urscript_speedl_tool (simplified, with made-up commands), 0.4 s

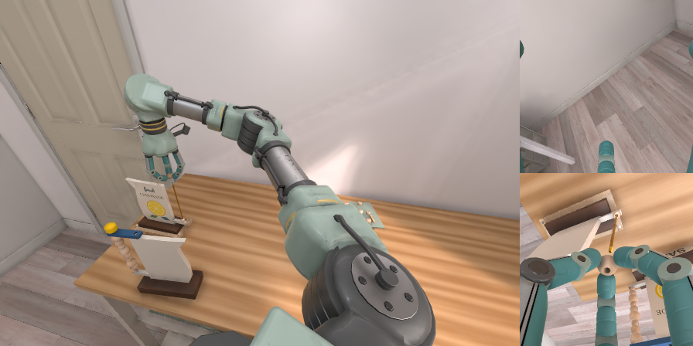R -278 334 508, -5 99 11, 42 12 -90, 15, tips 0 -14 147, 14 8 147, -14 8 146. L -566 139 -295, -83 25 50, 51 -4 86, 142, tips 0 82 147, 71 -41 147, -71 -41 147. Base. Head -56 33. Camera 1372, 0 54 84, 100 0 0

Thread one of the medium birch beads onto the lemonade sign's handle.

right: speedl(in_tool([0.002, 0.001, 0.011, 0.00, 0.00, 0.00]), a=5)
right: rq_move(255)
right: set_thumb([0.000, 0.000, 0.000])
right: set_index([0.000, 0.000, 0.000])
right: set_middle([0.000, 0.000, 0.000])
left: speedl(in_tool([0.000, 0.000, 0.000, 0.00, 0.00, 0.00]), a=5)
left: rq_move(0)
left: set_thumb([0.000, 0.000, 0.000])
left: set_index([0.000, 0.000, 0.000])
left: set_middle([0.000, 0.000, 0.000])
set_base([0.000, 0.000, 0.000])
set_head([0.00, 0.00])
